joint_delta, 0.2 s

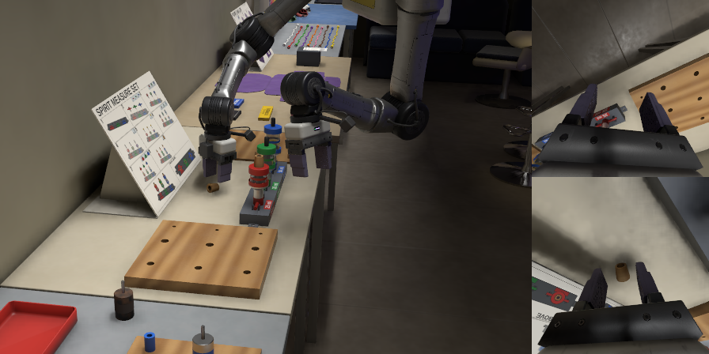R joints 46 12 -90 72 49 -68 35, 450 -19 45, 2 2 -100, -53 85 0, 47. L joints -8 -12 18 125 -23 -115 -87, 288 316 179, -11 18 -98, 84 54 0, 67. Torso joints 605. Base. Camera 695 1673 701, -20 -91 -36, -98 21 2

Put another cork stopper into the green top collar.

R484482499449494530480500 B500500500
